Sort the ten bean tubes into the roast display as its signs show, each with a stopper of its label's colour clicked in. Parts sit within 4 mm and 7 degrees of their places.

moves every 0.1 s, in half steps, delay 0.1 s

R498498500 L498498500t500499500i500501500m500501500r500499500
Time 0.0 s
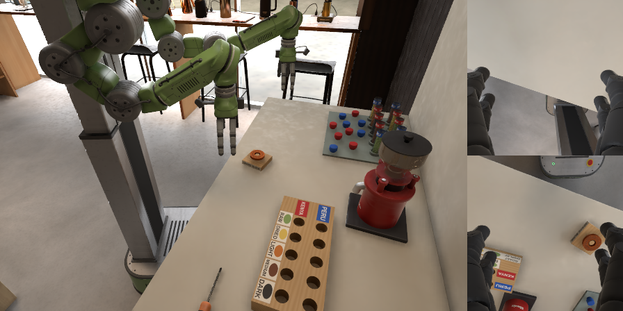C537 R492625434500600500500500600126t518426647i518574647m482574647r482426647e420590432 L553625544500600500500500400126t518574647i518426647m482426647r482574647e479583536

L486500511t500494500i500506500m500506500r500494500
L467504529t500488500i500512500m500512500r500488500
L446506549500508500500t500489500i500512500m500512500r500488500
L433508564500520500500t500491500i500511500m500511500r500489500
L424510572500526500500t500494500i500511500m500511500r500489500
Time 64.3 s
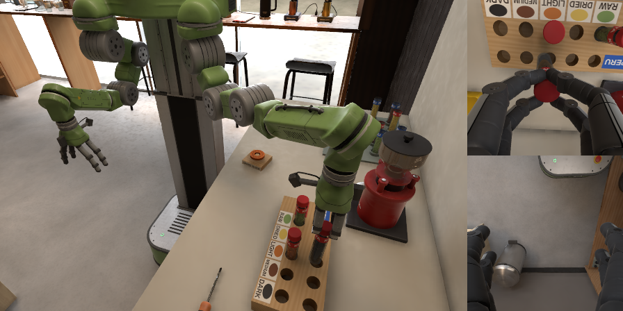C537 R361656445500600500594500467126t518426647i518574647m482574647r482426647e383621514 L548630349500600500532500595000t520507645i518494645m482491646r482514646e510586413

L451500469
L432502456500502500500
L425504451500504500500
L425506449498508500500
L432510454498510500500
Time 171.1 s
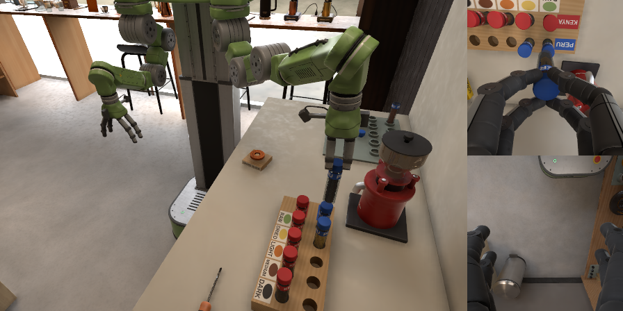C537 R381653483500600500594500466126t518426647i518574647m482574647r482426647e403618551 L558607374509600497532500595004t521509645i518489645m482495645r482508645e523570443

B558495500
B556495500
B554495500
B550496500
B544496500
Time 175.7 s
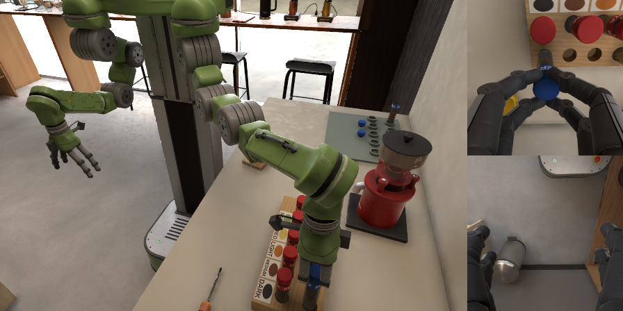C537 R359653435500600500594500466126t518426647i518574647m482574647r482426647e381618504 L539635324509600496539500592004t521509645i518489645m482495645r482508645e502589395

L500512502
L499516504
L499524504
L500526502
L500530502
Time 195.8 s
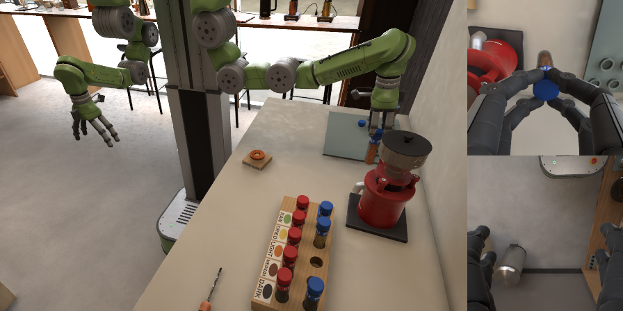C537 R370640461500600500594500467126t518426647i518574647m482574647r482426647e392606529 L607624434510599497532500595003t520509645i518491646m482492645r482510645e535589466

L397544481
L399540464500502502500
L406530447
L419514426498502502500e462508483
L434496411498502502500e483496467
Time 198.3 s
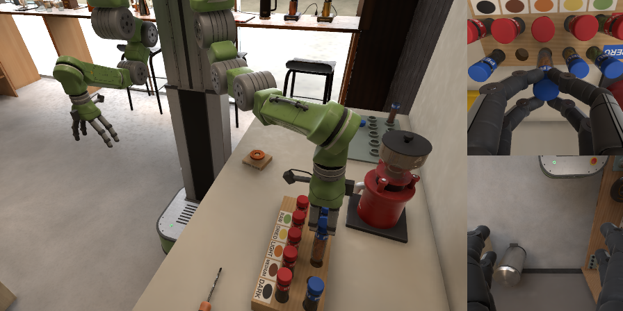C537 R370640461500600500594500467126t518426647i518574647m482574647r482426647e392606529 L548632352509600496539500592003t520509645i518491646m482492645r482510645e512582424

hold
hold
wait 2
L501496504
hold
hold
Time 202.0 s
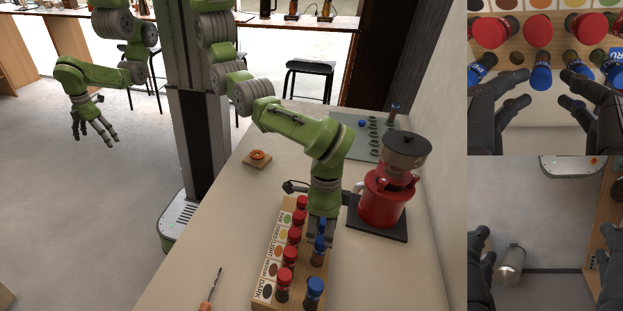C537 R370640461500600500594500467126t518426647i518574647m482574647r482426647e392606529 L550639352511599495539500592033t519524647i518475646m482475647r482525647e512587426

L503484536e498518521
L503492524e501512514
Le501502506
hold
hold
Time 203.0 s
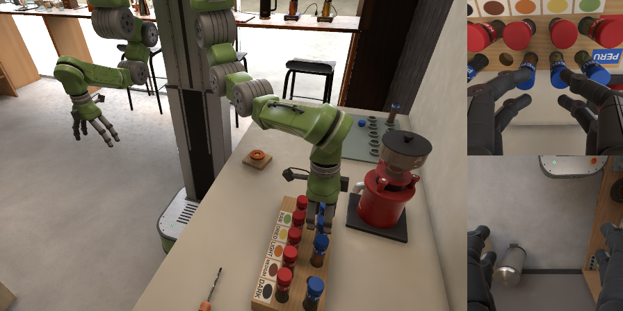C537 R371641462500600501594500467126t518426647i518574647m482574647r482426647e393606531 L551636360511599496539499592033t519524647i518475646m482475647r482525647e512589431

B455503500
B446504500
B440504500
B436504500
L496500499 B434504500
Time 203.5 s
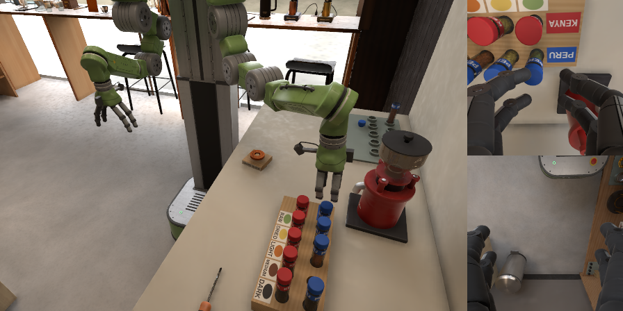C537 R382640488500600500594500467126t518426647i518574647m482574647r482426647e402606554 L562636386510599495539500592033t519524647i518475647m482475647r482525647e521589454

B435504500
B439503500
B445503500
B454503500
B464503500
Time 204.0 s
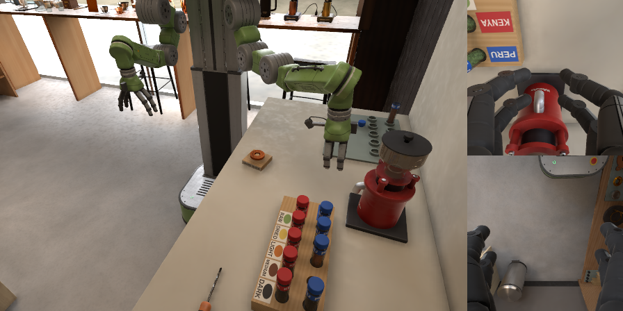C537 R394640518500600500594500467126t518426647i518574647m482574647r482426647e415606584 L574636416510599495539500592033t519524647i518475647m482475647r482525647e534589484

B476502500
B488501500
hold
B500500500
B498500500
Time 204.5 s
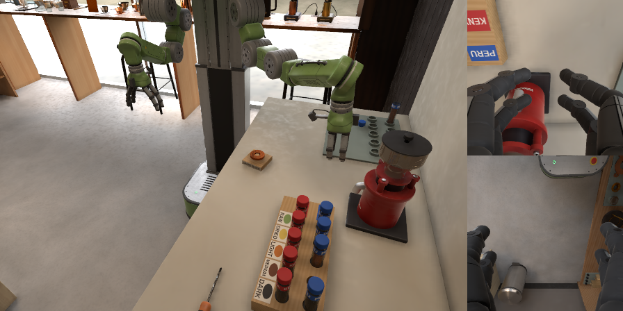C537 R398640526500600500594500467126t518426647i518574647m482574647r482426647e420606594 L578636424510599495539500592033t519524647i518475646m482475647r482525647e539589495

B497500500
B495500500
B494500500
B494500500
B494500500
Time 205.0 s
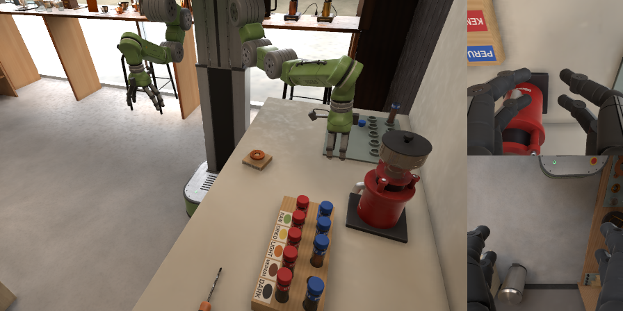C537 R398640528500600500594500467126t518426647i518574647m482574647r482426647e420606596 L579636426510599496539500592033t519524647i518475647m482475647r482525647e539589497

B493501500
B492501500
B491501500
B491500500
B490500500
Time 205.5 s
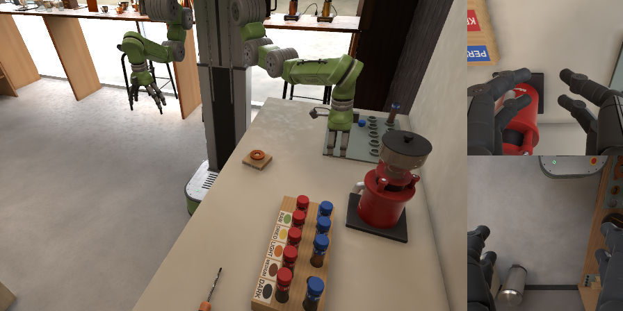C537 R400640531500600500594500467126t518426647i518574647m482574647r482426647e422606599 L580636429510599496539500592033t519524647i518475647m482475647r482525647e541589500

B490500500
B490501500
B490501500
B489501500
B489501500
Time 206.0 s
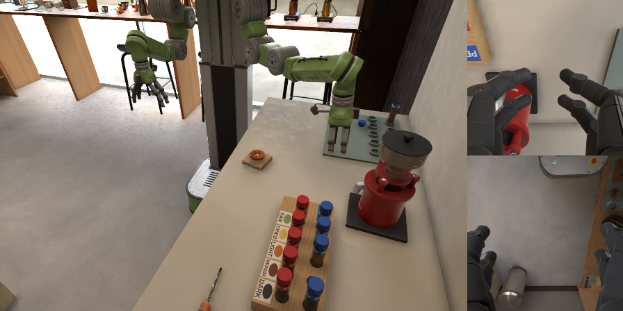C537 R402641536500600500594500467126t518426647i518574647m482574647r482426647e424606604 L582636434510599496539500592033t519524647i518475646m482475647r482525647e543589505

B489501500
B489500500
B489500500
B489501500
B490501500
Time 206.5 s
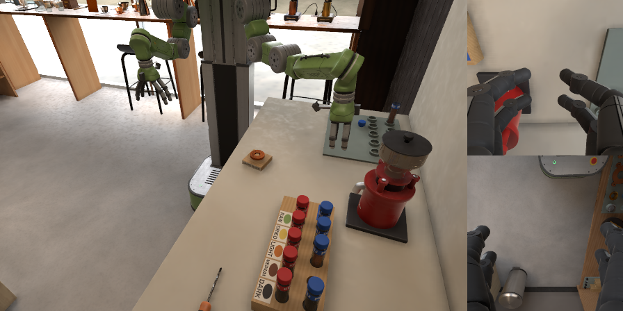C537 R404640542500600500594500467126t518426647i518574647m482574647r482426647e426606610 L584636440510599496539500592033t519524647i518475646m482475647r482525647e545589511

B490500500
B491500500
B491501500
B492501500
B492500500
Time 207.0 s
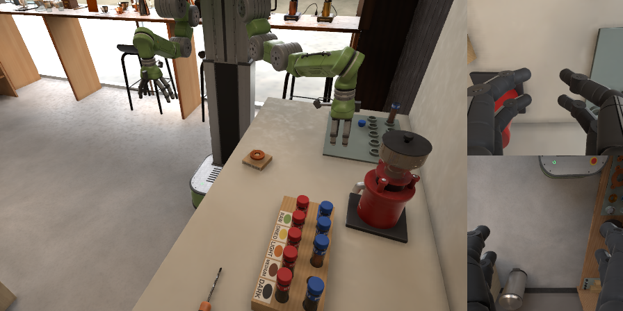C537 R406640546500600500594500467126t518426647i518574647m482574647r482426647e428606614 L586636445511599496539500592033t519524647i518475647m482475647r482525647e547589515

B493500500
B494501500
B495501500
B496500500
B497500500
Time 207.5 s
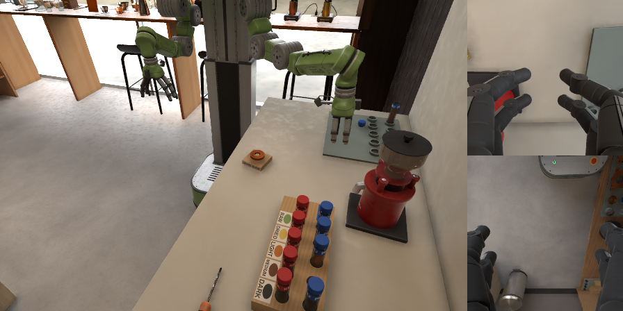C537 R408640549500600500594500467126t518426647i518574647m482574647r482426647e429606618 L588636448510599496539500592033t519524647i518475647m482475647r482525647e549589519

B498500500
B498500500
hold
hold
hold
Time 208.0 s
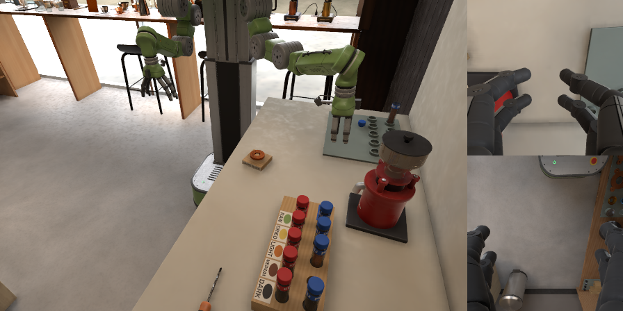C537 R408640550500600500594500467126t518426647i518574647m482574647r482426647e430606619 L588636449510599496539500592033t519524647i518475647m482475647r482525647e549589520

hold
hold
hold
hold
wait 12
L513504524
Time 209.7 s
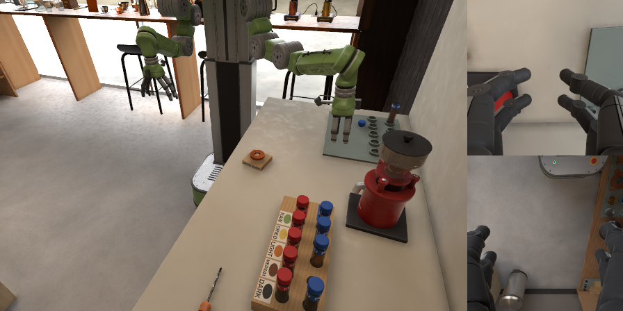C537 R408640550500600500594500467126t518426647i518574647m482574647r482426647e430606619 L588636448510599496539500592033t519524647i518475647m482475647r482525647e549589520

L529514547
L541522565
L549524576
L555526585500498500500
L558528589
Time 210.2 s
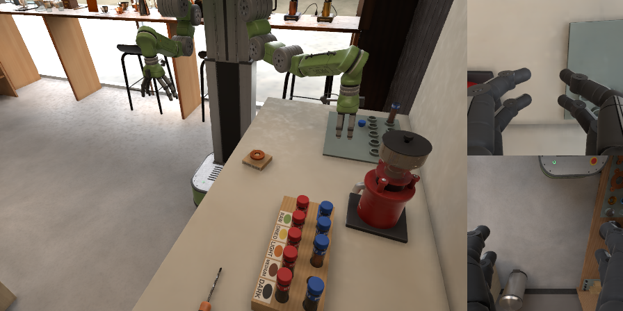C537 R408640550500600500594500467126t518426647i518574647m482574647r482426647e430606619 L598641463510599495539500592033t519524647i518475647m482475647r482525647e551596528

L560530592500498500500
L560530592500498500500
L560530592502496500500
L560530592
L560530592500496500500e516532542
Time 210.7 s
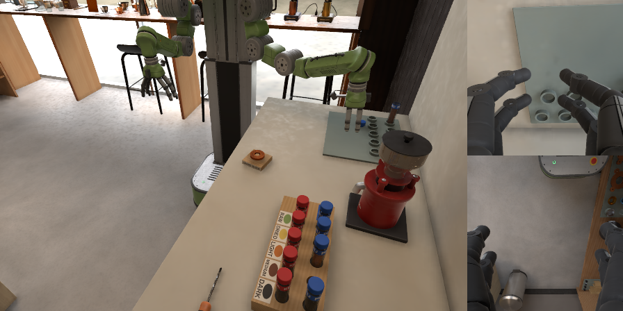C537 R408640550500600500594500467126t518426647i518574647m482574647r482426647e430606619 L614649487510599496537500593033t519524647i518475647m482475647r482525647e555604542

L560530590
L558530591502496498500
L558528591502496498500
L555528587500496500500
L555528583
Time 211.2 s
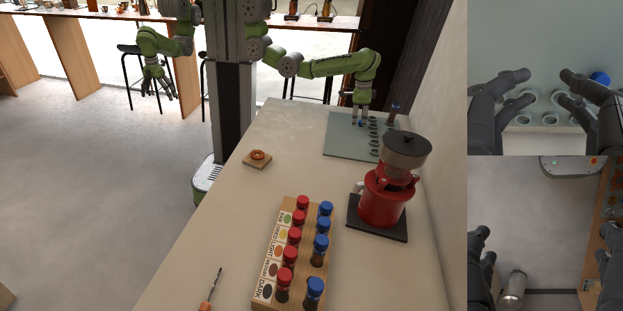C537 R408640550500600500594500467126t518426647i518574647m482574647r482426647e430606619 L630658511510599496534501594033t519524647i518475647m482475647r482525647e559611553

L552524578500498498500
L546522569502498498500
L536518558
L527512546
L515506526500498498500
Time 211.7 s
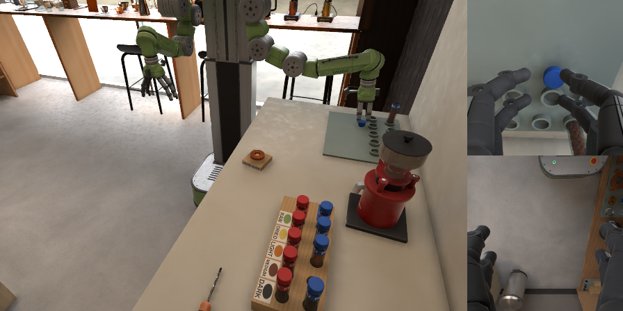C537 R408640550500600500594500467126t518426647i518574647m482574647r482426647e430606619 L642664529510599496533500595033t519524647i518475647m482475647r482525647e565613560

hold
hold
hold
hold
hold
L498498500
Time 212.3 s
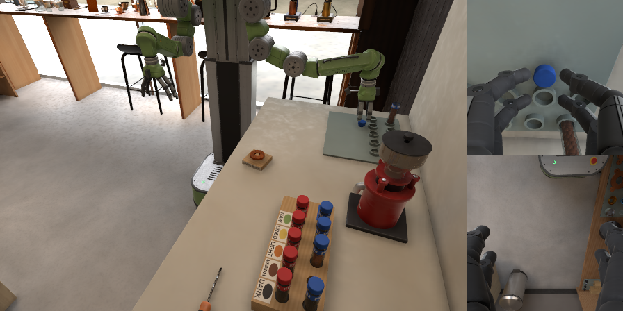C537 R408640550500600500594500467126t518426647i518574647m482574647r482426647e430606619 L643665531511599496532500595033t519524647i518475647m482475647r482525647e566613561

L498500498
hold
L498498500
hold
L498500502t500497500i500503500m500503500r500497500
L500516502t500495500i500505500m500505500r500495500
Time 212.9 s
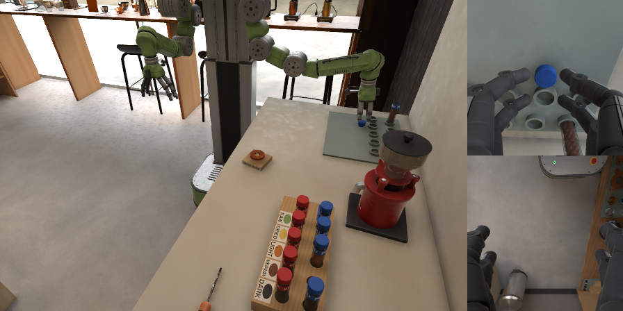C537 R408640550500600500594500467126t518426647i518574647m482574647r482426647e430606619 L643665530511599496532500595033t519524647i518475647m482475647r482525647e566613561

L500530502t500495500m500505500r500495500
L500530502t500495500i500505500m500505500r500495500
L498520500t500495500i500505500m500505500r500495500
L498508502t500495500i500505500m500505500r500495500
L498502502t500495500i500505500m500505500r500495500
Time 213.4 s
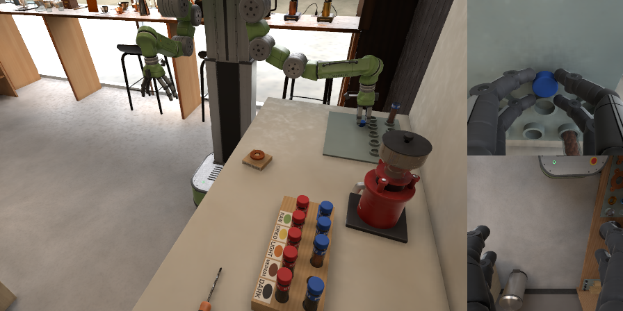C537 R408640550500600500594500467126t518426647i518574647m482574647r482426647e430606619 L644671530511599496532500595019t519517647i518482647m482482647r482518647e565615561

Lt500495500i500505500m500505500r500495500
Lt500495500i500505500m500505500r500495500
Lt500500499i500502500m500501500r500494500
Lt500497498i500504498m500504498r500496498
L498494500t500492496i500511495m500511495r500490495
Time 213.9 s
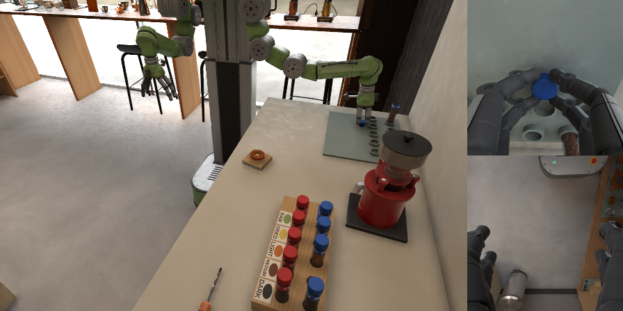C537 R408640550500600500594500467126t518426647i518574647m482574647r482426647e430606619 L644671530511599496532500595009t519512647i518486647m482486647r482513647e565615561

L498472500t500488495i500516492m500517492r500485492
L502444502t500491497i500512495m500513495r500488495
L519422503
L538410505i500511495m500512495r500488495
L556406506i500510496m500511496r500489496
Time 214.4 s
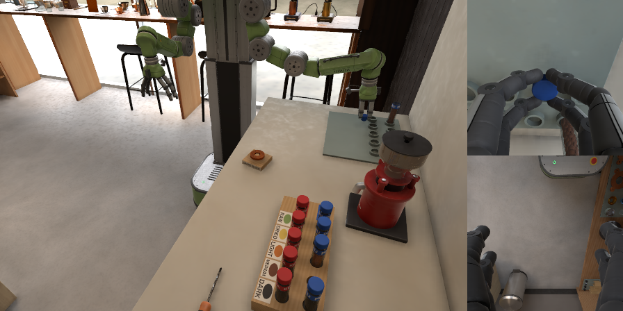C537 R408640550500600500594500467126t518426647i518574647m482574647r482426647e430606619 L645662530511599496532500595002t519508645i518490645m482489646r482511646e567611561

L568410505r500489495
L574422504
L574434506
L573454506t499494497i500511495m500512495r500488495
L568474505t499493497i500513495m500514494r500486494
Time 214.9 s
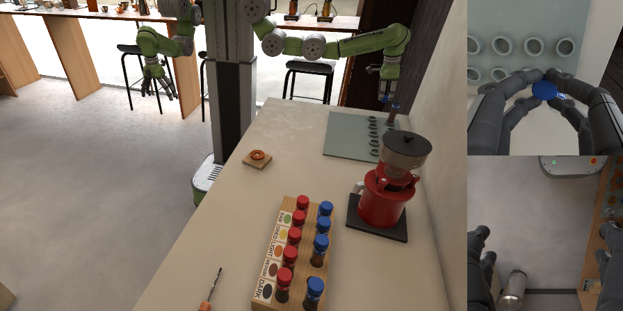C537 R408640550500600500594500467126t518426647i518574647m482574647r482426647e430606619 L663640532510599496532500595002t519508645i518490645m482489646r482510646e585592558

L558500505t499492496i500515494m500516493r500485493
L544518504t499491496i500515493r500484493
L523516502
L506506501
Lt499493497i500512494m500513494r500486494
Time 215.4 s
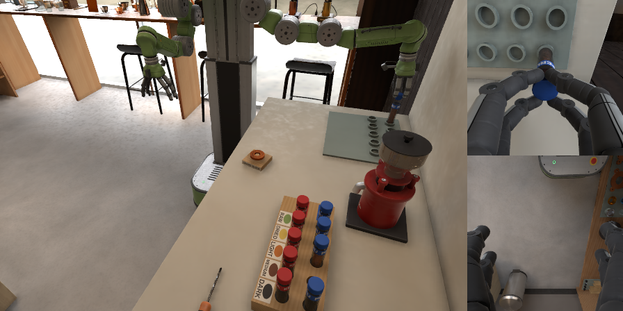C537 R408640550500600500594500467126t518426647i518574647m482574647r482426647e430606619 L677640532510599496532500595000t519507645i518491645m482490646r482510646e596579557

Lt499495498i500509496m500510496r500489496
hold
hold
L498506502m500511495r500488495
L496514503
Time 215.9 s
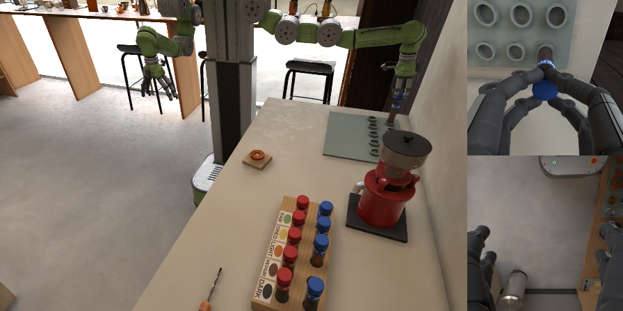C537 R408640550500600500594500467126t518426647i518574647m482574647r482426647e430606619 L677640532511599496532500595001t519508645i518490646m482489646r482511646e596580557

L496518501
L496520501
L496526501
L496534503
L494542503
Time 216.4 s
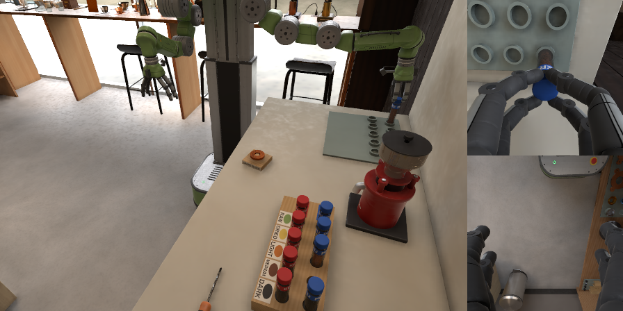C537 R408640550500600500594500467126t518426647i518574647m482574647r482426647e430606619 L677645532511599496532500595001t519507645i518490645m482489646r482511646e596582557

L493558503t499494497i500512495m500513495r500486494
L492558502t499493497i500513495m500514494r500485494
L492552502t499492497i500515494m500516493r500483493
L496526501
L496500501t499493497
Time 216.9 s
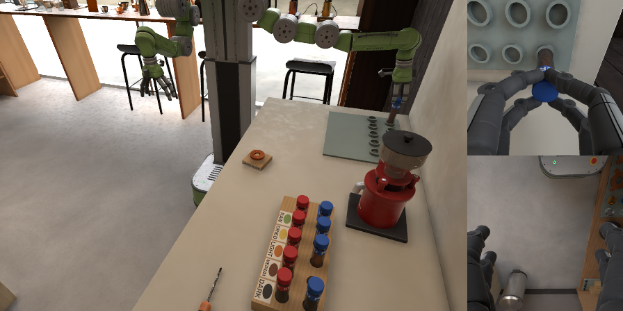C537 R407641551500600500594500467126t518426647i518574647m482574647r482426647e430606619 L677646532514599495532500595000t520506644i518491644m482490645r482511645e596582557

L498482500
L498468500
L496460503t499494497i500512495m500513495r500486494e502490500
L493464503t499496498i500509496m500511496r500488495e500492500
L493480503e502494500
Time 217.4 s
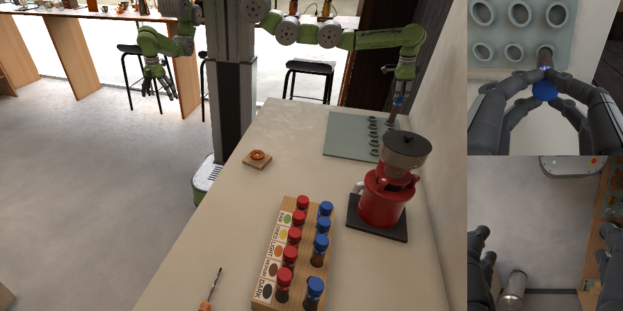C537 R408640550500600500594501467126t518426647i518574647m482574647r482426647e430606619 L677642532511599496532500595000t520506645i518491645m482490645r482511646e596581557

Le504494499
Lt498494497i500511495m500513494r500486494
Lt498493497i500513494m500514494r500484493
Lt499492496i500515493m500516493r500483492
hold
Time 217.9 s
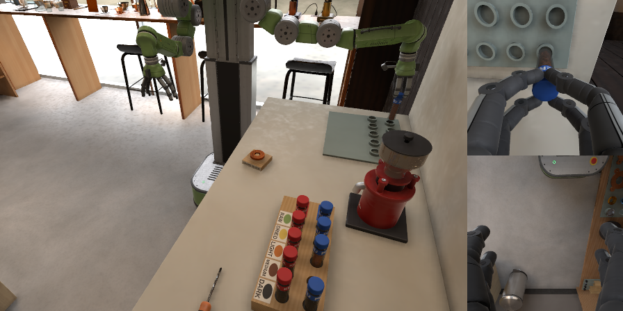C537 R408640550500600500594500467126t518426647i518574647m482574647r482426647e430606619 L677640532511599496532500595000t520507645i518491645m482489645r482511646e596580557

hold
L487488498500500502500
L474478493
L463470489500500502500
L457468488
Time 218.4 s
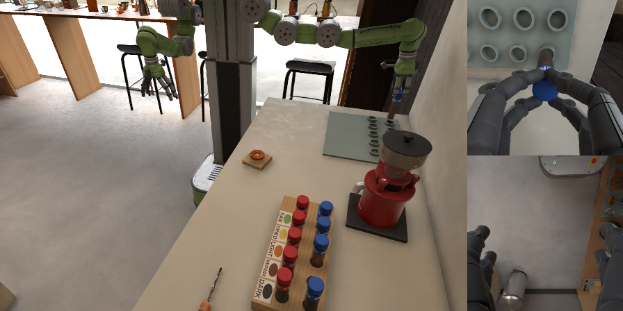C537 R408640551500600500594500467126t518426647i518574647m482574647r482426647e430606619 L675637532510599496532500595000t520506645i518491645m482490645r482511646e594581557

L459466489
L464472493
L477482496
L490492500
hold
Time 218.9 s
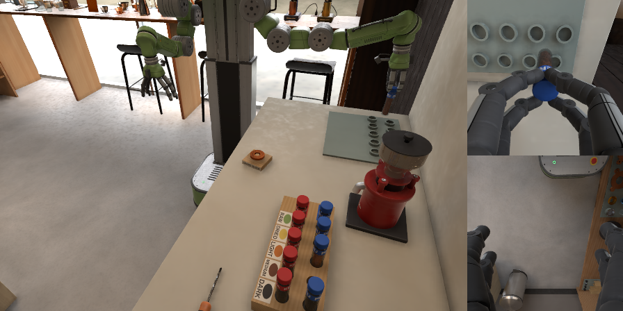C537 R408640550500600500594500467126t518426647i518574647m482574647r482426647e430606619 L666631529510599496532500595000t520506645i518491645m482490645r482511646e588584556

hold
hold
B502500500
B507500500
B514499500
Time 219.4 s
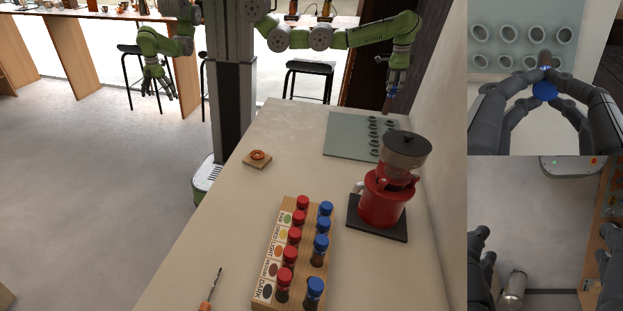C537 R408640550500600500594500467126t518426647i518574647m482574647r482426647e430606618 L666631529509600497532500595000t520506645i518491645m482490645r482511646e588584556

B523499500
L495498493502500500500 B532498500
B539498500
B545498500
B551498500
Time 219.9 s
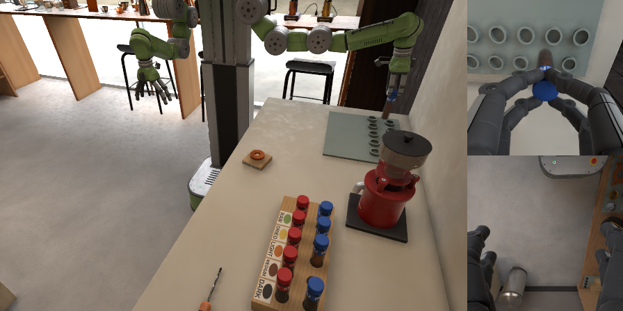C537 R403640538500600500594500467126t518426647i518574647m482574647r482426647e425606606 L661631517509600497532500595000t520506645i518491645m482490645r482511646e583583543

B556497499
B560497499
B563497500
B565497500
B565496500
